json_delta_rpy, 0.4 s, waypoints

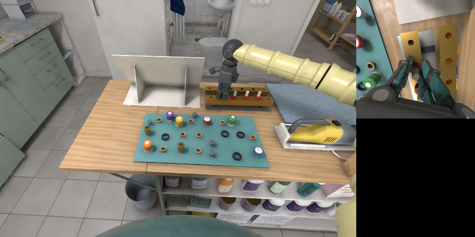R 824 -261 76, 0 0 -100, 85 -53 0, 23. Base. Camera 131 -5 622, 70 -3 -72, -4 -100 0

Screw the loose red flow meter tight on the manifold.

{"arm": {"position": {"x": 0.3, "y": 0.4, "z": -0.3}, "rotation": {"roll": 0.0, "pitch": 0.0, "yaw": -0.8}, "grip": 0.30}}
